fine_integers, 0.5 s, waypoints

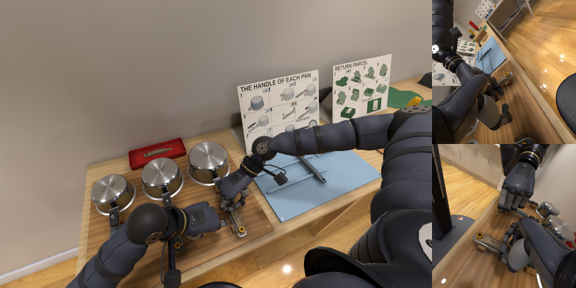R 336 -181 842, -24 7 -97, 1 100 7, 0, tips 18 38 106, 18 57 108, 7 43 74, -10 41 66, -21 39 60. L 296 -77 863, 9 -5 -99, 2 100 -5, 11, tips 17 -29 106, 18 -66 108, 7 -43 75, -10 -40 66, -21 -39 59. Base. Head -23 46. Camera 125 -32 1402, 64 -27 -72, -39 -92 0
33643,-18143,84161,-46,-29010,-987,0,1777,3758,10614,1840,5695,10825,652,4337,7394,-976,4061,6587,-2134,3907,5961,29619,-7676,86334,316,30455,-707,1082,1724,-2857,10647,1753,-6556,10788,655,-4322,7459,-955,-3995,6577,-2145,-3938,5931,0,0,0,-4003,7986

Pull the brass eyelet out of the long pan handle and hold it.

33626,-18131,84155,-48,-29008,-998,44,1748,3721,10587,1836,5665,10819,646,4353,7348,-981,4060,6600,-2113,3909,5964,27883,-17696,85431,249,30789,-1010,1113,1725,-2799,10686,1744,-6530,10757,655,-4328,7475,-960,-4005,6562,-2132,-3930,5955,-1,3,0,-4019,7980
